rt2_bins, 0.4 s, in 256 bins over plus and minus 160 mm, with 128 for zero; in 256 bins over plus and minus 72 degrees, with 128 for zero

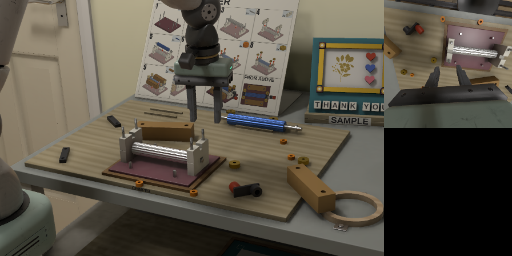R 432 -252 129, 0 0 -100, -21 98 0, 41. Camera -659 -831 611, 81 45 -38, 47 -88 -5

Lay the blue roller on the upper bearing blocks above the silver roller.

0 208 124 121 127 128 186 160
